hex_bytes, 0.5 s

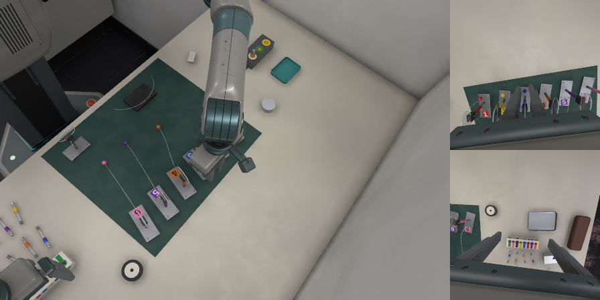R -284 720 9, 0 100 0, -69 0 -72, 128. L 44 809 317, -1 100 0, -63 -1 -77, 21. Camera 869, 8 90 42, 100 -9 0

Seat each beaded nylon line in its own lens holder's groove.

8008008008008008000004807AF5058017EA8EAD56
